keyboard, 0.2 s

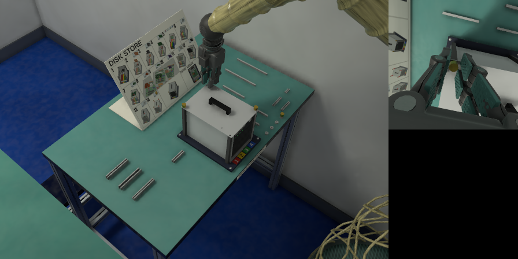R 61 999 1064, 0 100 1, 72 1 -70, 19. Base. Camera 1187, 0 77 64, 100 0 0

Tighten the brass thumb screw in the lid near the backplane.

> q22
